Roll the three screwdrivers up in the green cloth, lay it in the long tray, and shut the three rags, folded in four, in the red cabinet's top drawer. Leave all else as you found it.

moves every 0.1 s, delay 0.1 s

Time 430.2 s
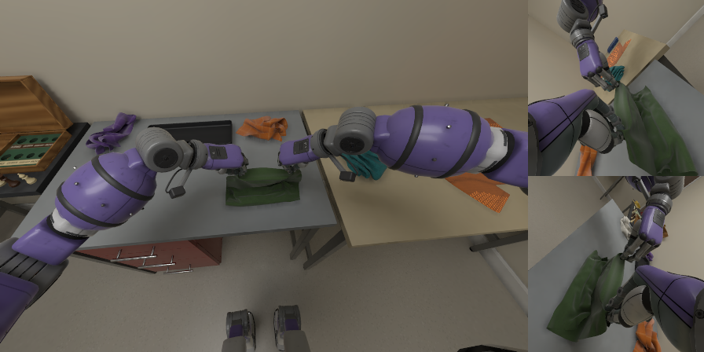C555 R520604330507594534401503510000t516539625i526549625m509551626r490543556e606545280 L479604327507594534404515477000t517455622i524443626m506447624r490457555e401577256 E495555

R503506479506500499500 L501506479506500499500
R502507479506500498500 L501507479506501499500
R502508480506500498500 L501507480506501499500
R503510482506500498500 L500510481506500499500
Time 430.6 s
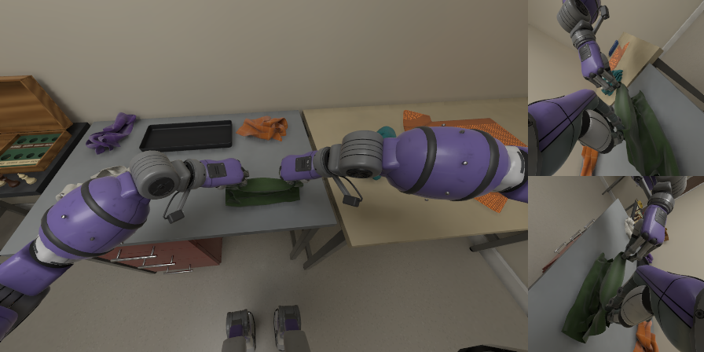C555 R521606321508590542401504511000t516539625i526549625m509551626r490543556e609546276 L480606318509590542404519479000t517455622i524443626m506447624r490457555e398579247 E495555

R503513482507500498500 L501512482507500499500
R502515483507500498500 L501514483507500498500
R502517485506500499500 L500516485507500499500
R502518487506500499500 L500518487507500499500
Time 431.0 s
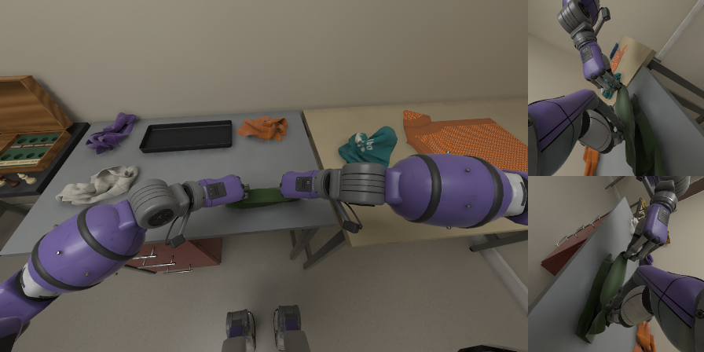C555 R521611314510586551401505511000t516539625i526549625m509551626r490543556e611551271 L480611311511586550404523481000t517455622i524443626m506447624r490457555e396580237 E495555

R502518489507500498500 L500518489506500499500
R501519490507500498500 L500519491506500499500
R501519492506500498500 L499519492507500499500
R501517495505500499500 L500517494506500499500
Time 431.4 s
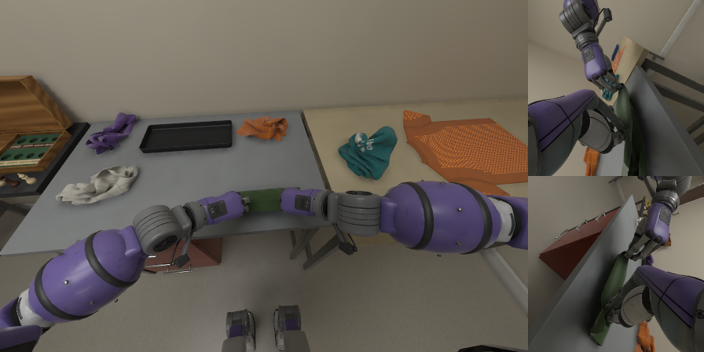C555 R522618310512580558401506512000t516539625i526549625m509551626r490543556e611557266 L481618307512581558405526483000t517455622i524443626m506447624r490457555e396582228 E495555

R502514497504500499500 L500513496504500499500
R502507499 L500507499
R501503500
hold
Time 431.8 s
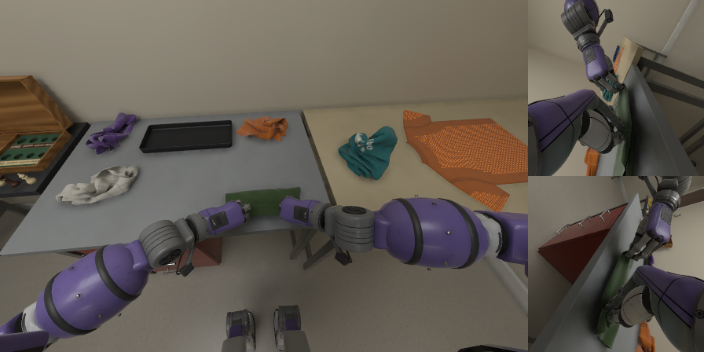C555 R522623308512577563401506512000t516539625i526549625m509551626r490543556e610561264 L481623305513577563405529485000t517455622i524443626m506447624r490457555e397583224 E495555

L499500500
hold
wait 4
R501500497501500499500 L499499498501500500500
R501500494502500499500 L500499495502500500500
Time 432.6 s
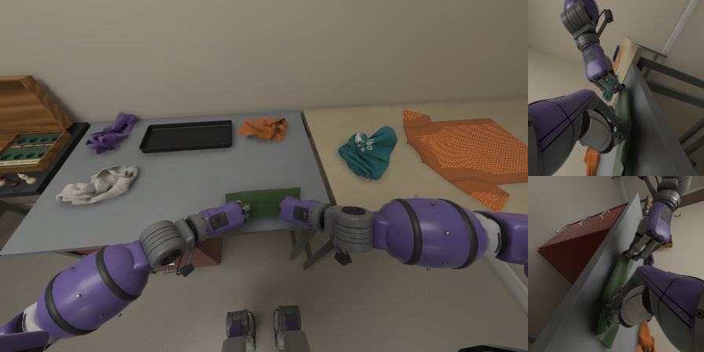C555 R522624308512577563401506512000t516539625i526549625m509551626r490543556e610561264 L481624305513577563405529485000t517455622i524443626m506447624r490457555e397583224 E495555

R502500491503500499500 L500500492503500500500
R502500490503500499500 L500500490503500500500
R502501490503500499500 L500500489503500500500
R502502491503500499500 L500500490504499499500
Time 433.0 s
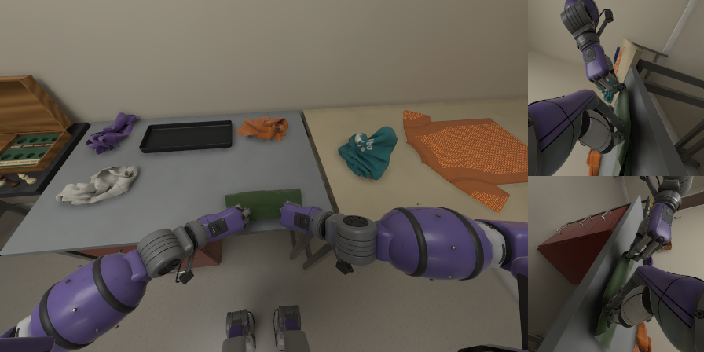C555 R522623304513574566401507512000t516539625i526549625m509551626r490543556e610563262 L481623301514574566405529486000t517455622i524443626m506447624r490457555e397583220 E495555

R502504491503501499500 L500503491504499499500
R502505492504501499500 L500506492503500500500
R501506494503500499500 L500506494503500500500
R501506495502500499500 L500505496
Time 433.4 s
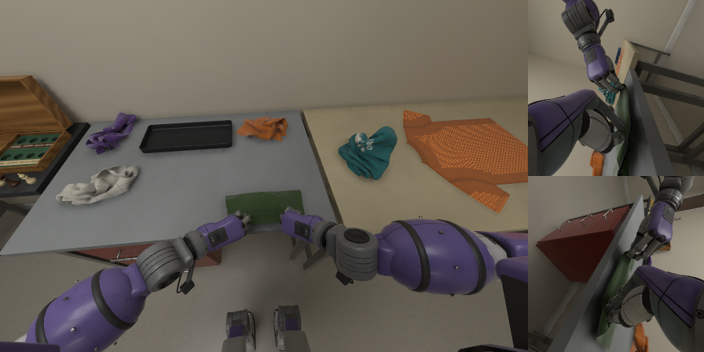C555 R522625301514571569401507513000t516539625i526549625m509551626r490543556e610565259 L481625298514571569406531488000t517455622i524442626m506447624r490457555e398583214 E495555

L499503498
L499501499501500500500
hold
hold
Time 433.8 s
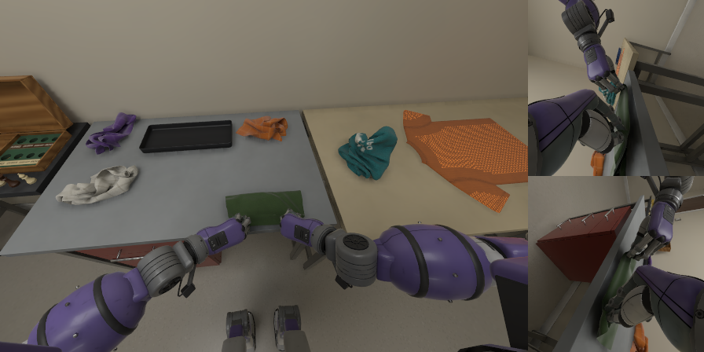C555 R522626300514570570401507513000t516539625i526549625m509551626r490543556e610566258 L481626297514569571406532488000t517455622i524442626m506447624r490457555e398583212 E495555

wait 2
Lt499495497i498506497m500501498r500501502
Lt498510501i499496499m500491500r500501505
Lt498520503i499489500m501484501r500502509
Lt498522503i500489500m501485502r500502508
Lt499513501r500501505
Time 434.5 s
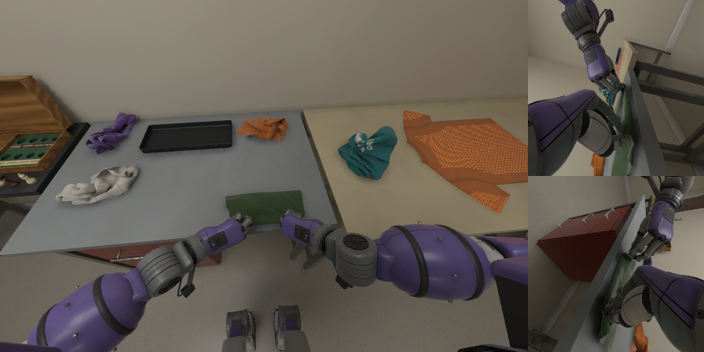C555 R523626300515570570401508513000t515539625i526549625m509551626r490543556e610566258 L481626297514569571406531488009t516463623i523438625m506439624r490459561e398583212 E495555

Lt500504500m500498500
hold
hold
hold
L501492502496501501500
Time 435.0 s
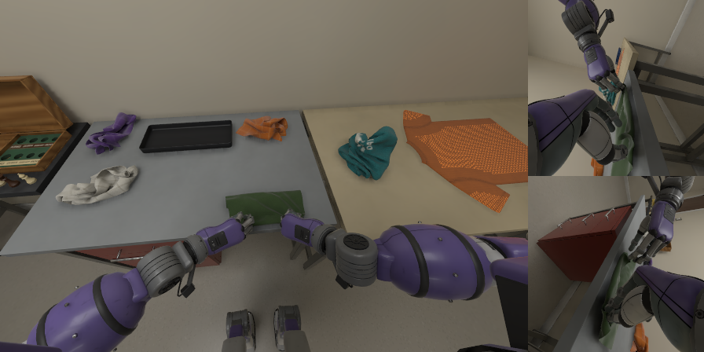C555 R523626300515570570401508513000t515539625i526549625m509551626r490543556e610566258 L481626297514569571406531488030t515476624i524430625m507431625r490460566e398583212 E495555

L501484503491501502500
L502481506488501504500
L503483508485502505500
L505489511484503505500
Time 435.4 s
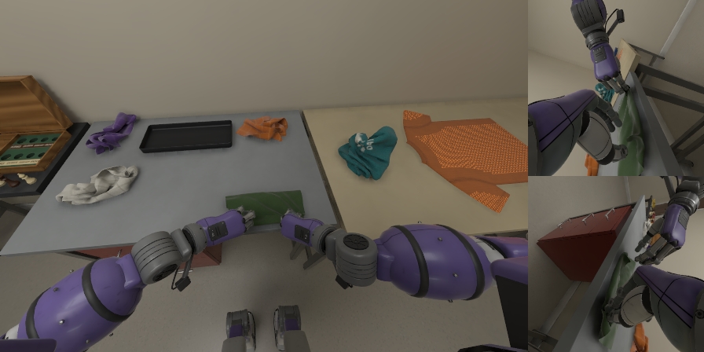C555 R523626300514570570401508513000t515539625i526549625m509551626r490543556e610566258 L482620298512579561404526486030t515476624i524430625m507431625r490460566e396582218 E495555

L508496514483503504500
L511500517484503504500
L513499519484503504500
L513499517483503504500
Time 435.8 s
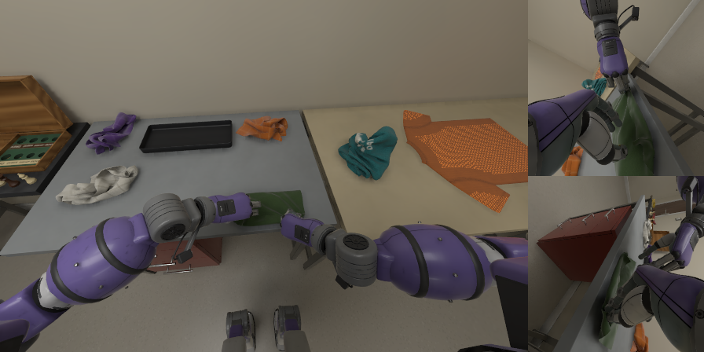C555 R523626300515570570401508513000t515539625i526549625m509551626r490543556e610566258 L485619304508591540402515485030t515476624i524430625m507431625r490460566e399583235 E495555

L511501514484503504500
L508504509488502503500
L506508504492502502500
L505513501494502502500
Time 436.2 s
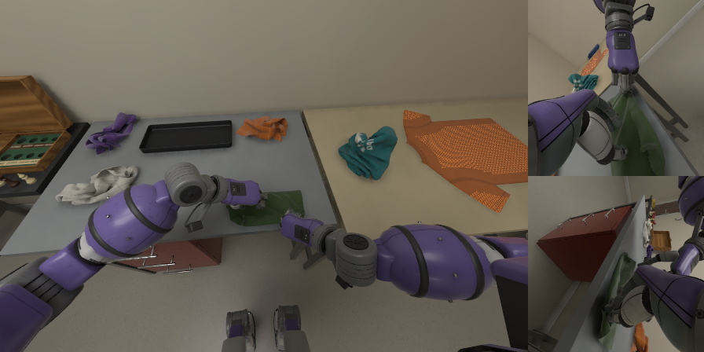C555 R523626300515570570401508513000t515539625i526549625m509551626r490543556e610566258 L489620308505598520401507486030t515476624i524430625m507431625r490460566e406585251 E495555

L503517501496502502500
L502516500497501501500
L501511499498501500500
L501506496
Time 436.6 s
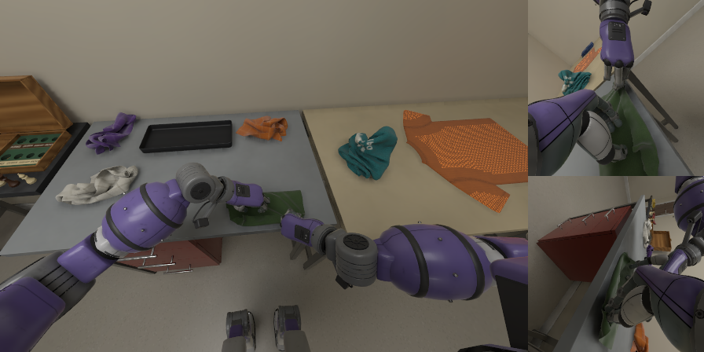C555 R523626300514570570401508513000t515539625i526549625m509551626r490543556e610566258 L491627308503599514401504488030t515476624i524430625m507431625r490460566e409586253 E495555

L501504492
L501503489
L501503487
L501502487
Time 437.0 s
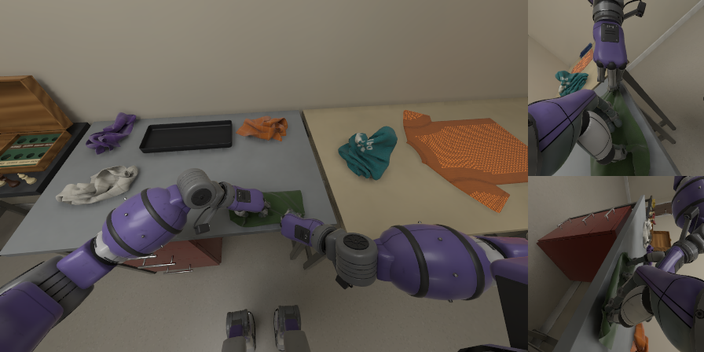C555 R523626300514570570401508513000t515539625i526549625m509551626r490543556e610566258 L491628304503599514401505489030t515476624i524430625m507431625r490460566e409586251 E495555

L501502487
L501501488
L501501489
L501501490
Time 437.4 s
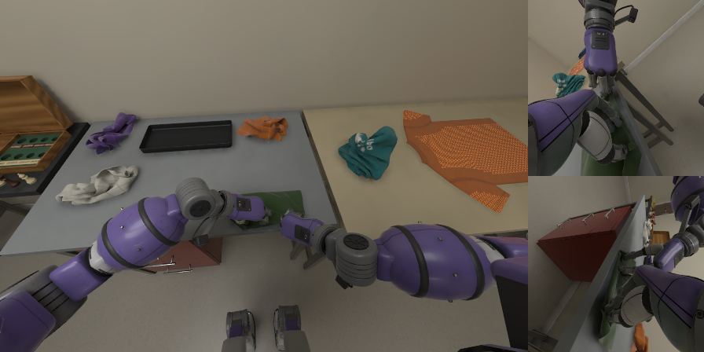C555 R523626300514570570401508513000t515539625i526549625m509551626r490543556e610566258 L491629299503599514401505489030t515476624i524430625m507431625r490460566e408587248 E495555

L501501489
L501501489
L501501489
L501501488
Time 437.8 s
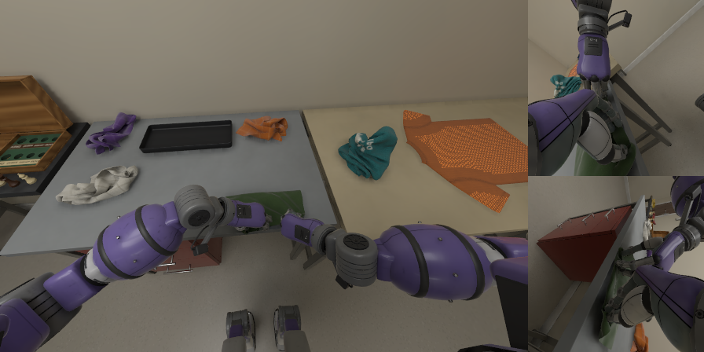C555 R523626300514570570401508513000t515539625i526549625m509551626r490543556e610566258 L492629295503599514401505489030t515476624i524430625m507431625r490460566e407587245 E495555

L501501489
L501500492
L501500494
L500500496
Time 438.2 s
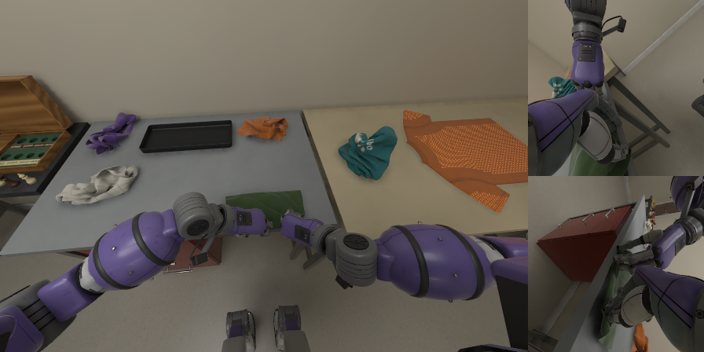C555 R523626300514570570401508513000t515539625i526549625m509551626r490543556e610566258 L492630290503599514401505489030t515476624i524430625m507431625r490460566e406588242 E495555

hold
hold
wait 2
R500501499 L500501498
R500501498e500498502 L500501495
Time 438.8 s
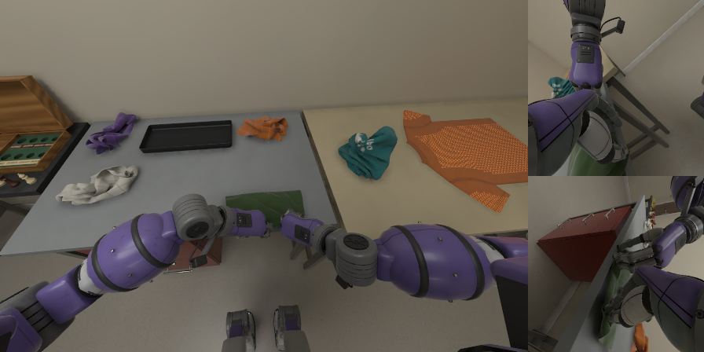C555 R523626300514570570401508513000t515539625i526549625m509551626r490543556e610566258 L492630290503599514401505489030t515476624i524430625m507431625r490460566e406588242 E495555

R501501498e500498502 L501502491
R501501498 L501502490
R500502497 L501502489
R500501497 L501501490
